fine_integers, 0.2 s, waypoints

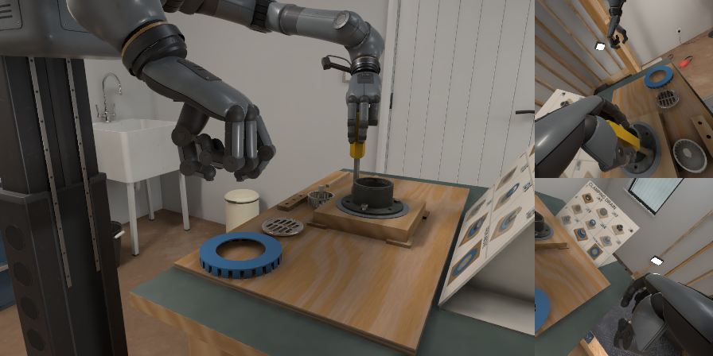R 481 -202 205, 1 0 -100, 99 16 1, 9, tips 17 29 107, 25 64 109, 6 44 75, -13 40 67. L 524 275 192, 0 1 -100, -27 96 1, 33, tips 16 -22 123, 26 -72 125, 6 -72 125, -13 -40 66. Base. Camera 690 -535 319, -41 87 -27, 91 42 0
48102,-20224,20504,20272,23928,50,883,1701,2862,10749,2550,6400,10933,560,4390,7498,-1311,4036,6681,52372,27510,19151,-4285,31119,171,3289,1634,-2230,12331,2577,-7156,12453,560,-7180,12486,-1312,-4022,6567,0,0,0

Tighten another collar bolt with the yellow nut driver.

48184,-20311,20431,20282,23932,48,889,1693,2860,10741,2560,6412,10949,560,4392,7508,-1315,4036,6691,52484,27288,19109,-10053,29747,57,3293,1644,-2229,12335,2571,-7117,12453,560,-7193,12488,-1326,-4027,6593,7,0,-6
